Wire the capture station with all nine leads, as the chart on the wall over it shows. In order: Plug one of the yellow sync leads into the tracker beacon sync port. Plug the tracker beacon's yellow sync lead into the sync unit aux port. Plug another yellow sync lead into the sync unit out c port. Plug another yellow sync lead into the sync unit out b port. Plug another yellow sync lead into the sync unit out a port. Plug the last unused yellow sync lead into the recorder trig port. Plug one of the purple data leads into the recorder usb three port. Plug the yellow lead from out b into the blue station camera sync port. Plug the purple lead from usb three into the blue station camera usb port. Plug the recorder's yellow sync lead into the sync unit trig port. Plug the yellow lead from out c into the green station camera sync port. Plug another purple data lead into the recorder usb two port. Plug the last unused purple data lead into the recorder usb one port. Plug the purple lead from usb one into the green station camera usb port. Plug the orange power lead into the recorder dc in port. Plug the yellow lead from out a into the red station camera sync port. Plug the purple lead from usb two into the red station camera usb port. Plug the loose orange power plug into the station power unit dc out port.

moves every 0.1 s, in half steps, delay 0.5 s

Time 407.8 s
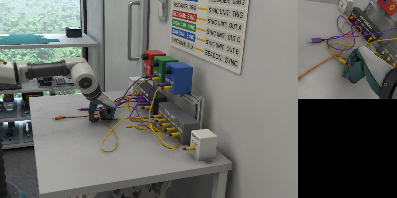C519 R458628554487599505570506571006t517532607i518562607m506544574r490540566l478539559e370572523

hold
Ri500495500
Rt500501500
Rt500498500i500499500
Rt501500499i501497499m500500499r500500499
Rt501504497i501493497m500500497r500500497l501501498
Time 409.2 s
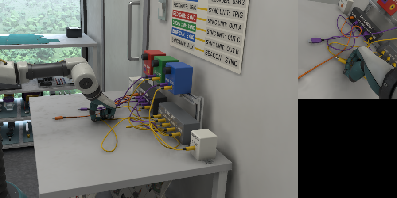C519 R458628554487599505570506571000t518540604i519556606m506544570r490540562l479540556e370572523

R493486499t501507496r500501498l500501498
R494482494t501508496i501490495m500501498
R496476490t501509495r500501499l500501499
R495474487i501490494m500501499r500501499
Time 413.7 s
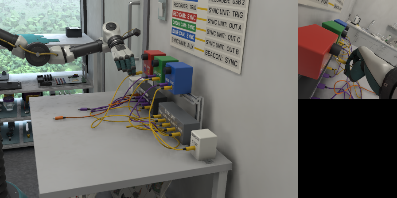C519 R487589579530593480526472408000t517540606i519554608m506545563r490543556l478542551e390573594

R504496504
R503494506
R500490506
R500484506
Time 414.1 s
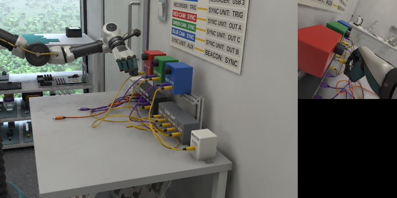C519 R489590581531593482530473408000t517540606i519554608m506545563r490543556l478542551e390572595

R497482509
R496482510
R496486510
R499490507
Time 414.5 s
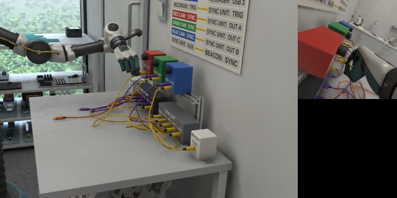C519 R491590581531593482530473408000t517540606i519554608m506545563r490543556l478542551e391570596

hold
hold
hold
R503494503t503516489i504484489
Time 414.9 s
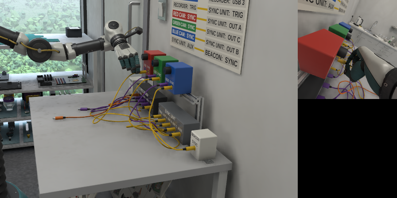C519 R491588582531593482530473408000t517540606i519554608m506545563r490543556l478542551e392569596

R507494504t505523482i506478482
R509494505t505524481i506477481
R507494507
R509492508t505524481
R512492511i506476481
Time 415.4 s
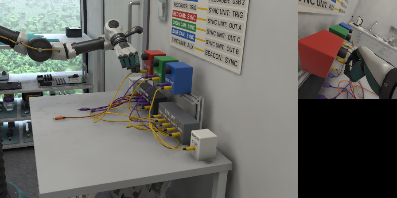C519 R491587583531593482530473408000t517540606i519554608m506545563r490543556l478542551e392568597

R512490514
R512490514
R512490514
R515488517t506525480i506475479
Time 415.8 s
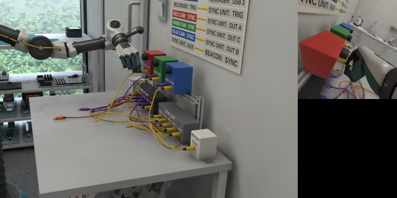C519 R492588583531593482529473408000t517540606i519554608m506545563r490543556l478542551e393566598

R516488518
R519490518
hold
hold
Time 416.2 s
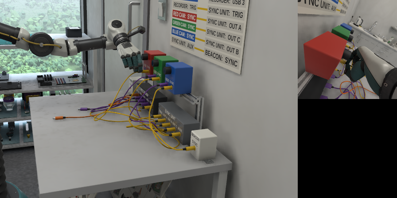C519 R493587584530594482529473408000t516541606i519555609m506545563r490543556l478542551e394563599

R506494511
R496496504
R492498500
R489500500
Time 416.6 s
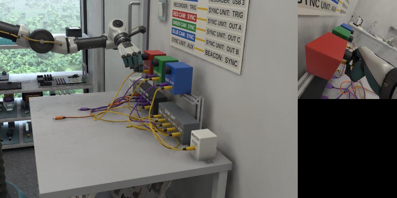C519 R494587584530594481529473408000t513541606i518555609m506545563r490543556l478542551e395560600

R492498503
R496496504
hold
hold
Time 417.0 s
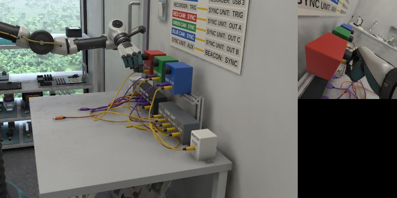C519 R494587584531593482529473408000t514541606i518555609m506545563r490543556l478542551e394563599

hold
Rt506518487i505481485m500500502r500499502l500499501
Rt503504495i501494494m500499506r500499503l501497503
Rt503493500i500505498m500499509r500498508l501498507
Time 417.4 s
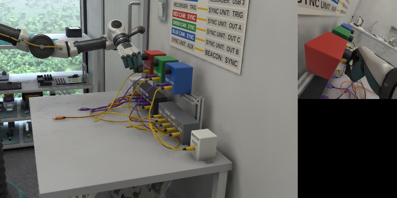C519 R494588584531593482529473408000t515541606i519555609m506545563r490543556l478542551e393565598

Rt503491501i500507499m500499505r500499505
Rt502491501i499507500m500500502l500500504
Rt500496500i499503500m500500502r500500502
Rm500500504l500500502
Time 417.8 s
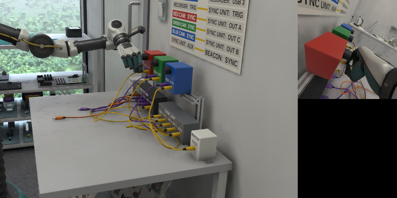C519 R494588584531593482529473408000t515541606i519555609m506544565r490542557l478540552e393565598

Rt499501500i500499500m500500502r500500502
R493490499t500501500m500500502r500500502
R484482499r500499501
R470470494r500499501
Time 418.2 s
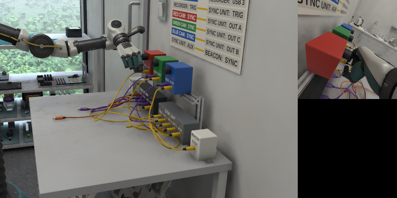C519 R493587584531593482530473408005t518532607i518562608m506543571r490541563l478539558e393565598

R459462488
R450460486
R450464486
R466476489
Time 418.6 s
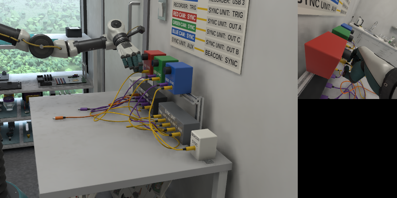C519 R492587584531593482530473408004t518533606i518562608m506543574r490541566l478539560e393566598

R484488496
hold
hold
hold
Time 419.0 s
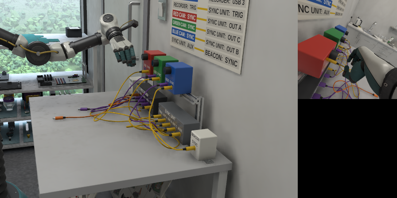C519 R484580581532593483530473408004t518533606i518562608m506543574r490540566l478539560e389574595

R494498497504492501500t500498500i500501500
R489500495509482503500
R481506491511470505500
R476510491513458507500
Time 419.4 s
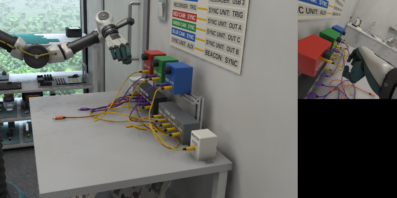C519 R482579581531593482530473409004t518533606i518562608m506543574r490540566l478539560e389575594

R469514492510444510500
R463516495506434511500
R462516499500428514500
R462518502496428513500
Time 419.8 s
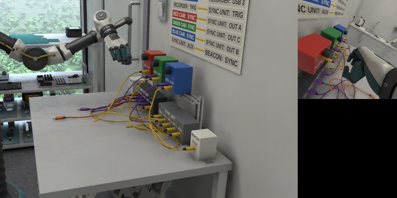C519 R481580580531594488537477410006t518531606i518562608m506543574r490540566l478539560e388577592

R463518504492428514500
R462520505489428514500
R465518505488430516500
R465520505488428516500
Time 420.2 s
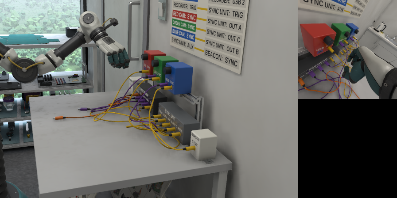C519 R474584580524597506575486435006t518531606i518563608m506543574r490540566l478539560e382588572

R463522507489428517500
R463526507491430519500
R462532505492430520500
R462534502492430520500
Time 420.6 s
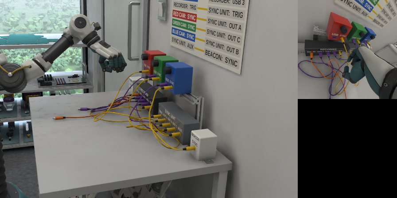C519 R468588580512599508596490473006t518531606i518563608m506543574r490540566l478539560e378589558

R462536499495428517500
R463534498496428513500
R463534495499428510500
R462538497503428508500
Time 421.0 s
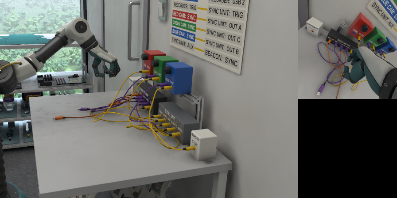C519 R460594581497600502597502522006t518531606i518563608m506543574r490540566l478539560e376584542

R462548497507426507500
R460556495510428507500
R464556494511438505500
R470548494511452503500
